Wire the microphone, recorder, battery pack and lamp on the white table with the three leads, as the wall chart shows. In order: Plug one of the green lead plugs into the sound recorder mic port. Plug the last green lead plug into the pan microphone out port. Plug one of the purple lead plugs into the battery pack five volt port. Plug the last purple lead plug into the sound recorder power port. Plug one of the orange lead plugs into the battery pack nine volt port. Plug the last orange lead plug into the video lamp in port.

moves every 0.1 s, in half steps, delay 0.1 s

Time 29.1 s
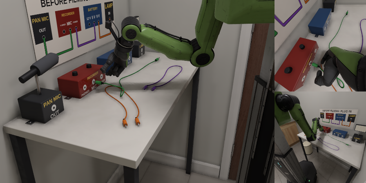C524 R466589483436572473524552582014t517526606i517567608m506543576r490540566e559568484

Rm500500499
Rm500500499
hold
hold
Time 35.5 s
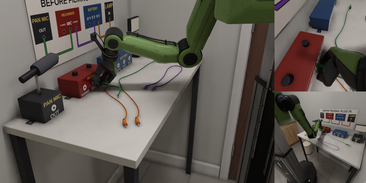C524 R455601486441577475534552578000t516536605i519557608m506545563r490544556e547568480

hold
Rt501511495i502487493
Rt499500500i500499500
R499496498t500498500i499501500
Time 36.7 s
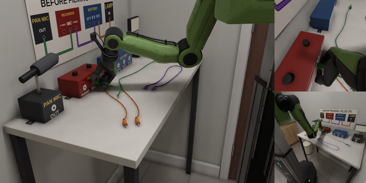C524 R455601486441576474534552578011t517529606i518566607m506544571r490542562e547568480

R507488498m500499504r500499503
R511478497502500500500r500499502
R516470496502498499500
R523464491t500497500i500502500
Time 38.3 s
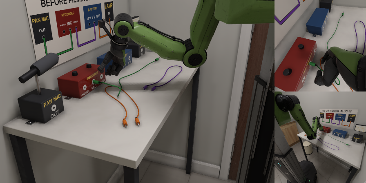C524 R465589482442577475533551579014t518526606i517568608m506543575r490540566e552568481

B500500481
R502500500 B500500463
R503500503 B500500450
B500500448
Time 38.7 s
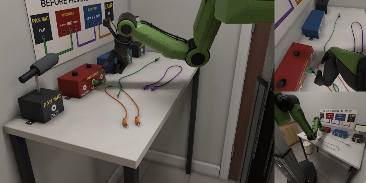C524 R470589491440577479539551577014t518526606i517568608m506543575r490540566e555568483

B500500458
B500500476
hold
R497500497
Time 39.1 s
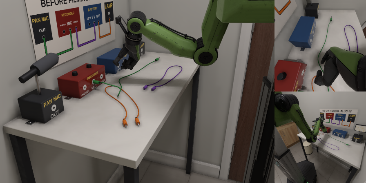C524 R479589502438577486547551572014t518526606i517568608m506543575r490540566e564568486

R498500500
hold
hold
R501500502t500499501i500501500
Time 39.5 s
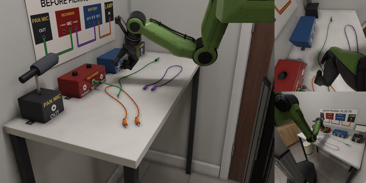C524 R478589502438577485547551572014t518526606i517568608m506543575r490540566e564568486

R509502521503506495500t499497501i499502500
R522504543507512487500
R532506568511520482500
R540508585512526478500
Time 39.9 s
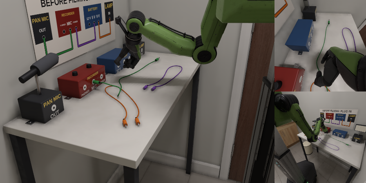C524 R483590511443582494556544570018t517524607i517570608m506543575r490540566e564566492

R542508593516526479500
R544508596517524482500
R544508596516524486500
R544510596516528486500
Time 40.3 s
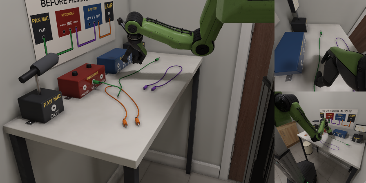C524 R491592529454588511572529563018t517523607i517570608m506543575r490540566e565562500

R541510597514530485500
R537508598514534487500
R535508600512540486500
R535510600508544485500
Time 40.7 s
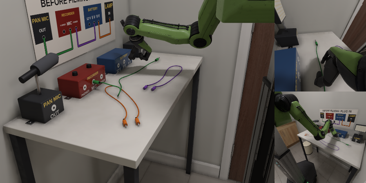C524 R500595553471591531589514543018t517523607i517570608m506543575r490540566e563555511

R539510597504548484500
R545510592502550484500
R556506587502550484500
R563504578503544488500
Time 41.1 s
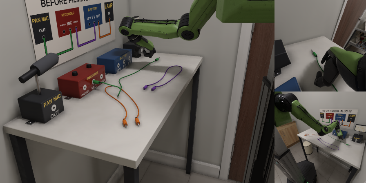C524 R509597571491592538599504513018t517523607i517570608m506543575r490540566e554550515

R550504562505530495500
R530504543506516500500
R514500520
hold
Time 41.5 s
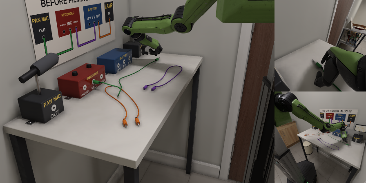C524 R518598583502591542600501494018t517523607i517570608m506543575r490540566e548542520

hold
hold
R500500500
hold
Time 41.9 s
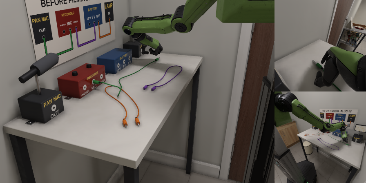C524 R518598583502591542600501494018t517523607i517570608m506543575r490540566e548543520

hold
hold
hold
hold
